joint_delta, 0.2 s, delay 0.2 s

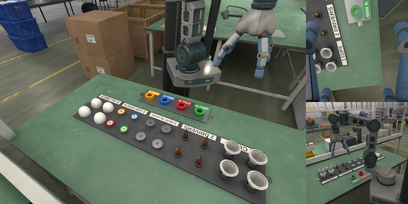R joints 20 -43 -13 97 0 96 -66, 454 49 328, 0 0 -100, 0 100 0, 160, tips 0 -93 158, 93 0 158, 0 93 158, -93 0 158. Torso joints 538. Base. Camera 909 -320 575, -75 7 -66, 13 99 -3

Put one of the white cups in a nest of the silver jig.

R498500500500496500505500i500500500 B500500464
